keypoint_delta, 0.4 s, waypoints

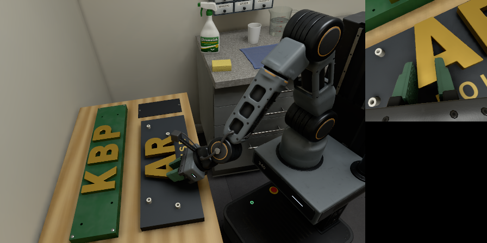R -80 612 477, -79 60 13, 17 1 99, 27. Base. Camera 1523, -6 65 75, 100 9 0

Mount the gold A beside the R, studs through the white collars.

R501504499497501486502501515 B500500500
